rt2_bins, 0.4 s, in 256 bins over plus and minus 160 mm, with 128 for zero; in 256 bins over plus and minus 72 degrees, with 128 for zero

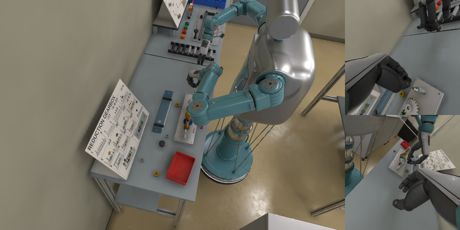R 351 -210 138, 0 0 -100, 18 98 0, 34, tips 15 22 124, 21 72 126, 4 71 125. L 368 0 135, 1 0 -100, -91 42 -1, 8, tips 15 -33 124, 21 -59 126, 5 -53 124. Base. Camera 329 953 1180, 9 -56 -82, -97 -23 5

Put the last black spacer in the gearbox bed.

0 128 128 128 128 128 128 164 128 128 128 128 128 128 128 128 128 128 128 128 128 128 128 255 128 128 128 128 128 128 127 128 129 127 142 128
